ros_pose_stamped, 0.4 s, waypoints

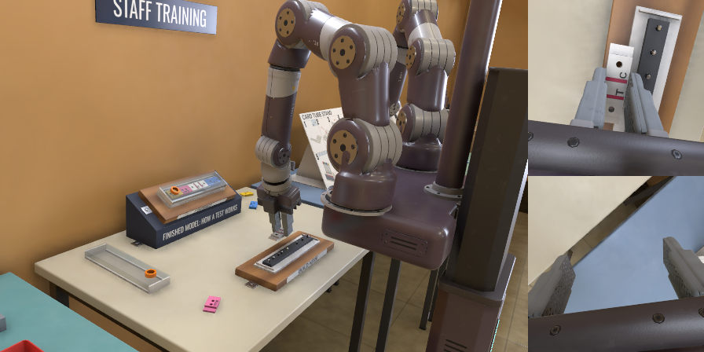R 304 -367 154, 36 11 -93, 84 -47 27, 94. L 296 40 68, 0 -34 -94, -100 -1 0, 23. Base. Camera -216 936 500, 52 -81 -28, -82 -56 8
right_pose: {position: {x: 0.3039, y: -0.3668, z: 0.1536}, orientation: {x: 0.836, y: 0.514, z: 0.183, w: 0.048}}
right_gripper: {position: 0.0940}
left_pose: {position: {x: 0.2956, y: 0.0402, z: 0.0679}, orientation: {x: 0.700, y: -0.693, z: 0.122, w: 0.122}}
left_gripper: {position: 0.0230}
base: {forward: 0.0000, left: 0.0000, turn_left: 0.000}

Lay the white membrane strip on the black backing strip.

right_pose: {position: {x: 0.3036, y: -0.3672, z: 0.1537}, orientation: {x: 0.836, y: 0.515, z: 0.186, w: 0.041}}
left_pose: {position: {x: 0.2917, y: 0.0411, z: 0.0675}, orientation: {x: 0.701, y: -0.692, z: 0.121, w: 0.119}}
left_gripper: {position: 0.0175}
base: {forward: -0.0005, left: 0.0001, turn_left: 0.000}
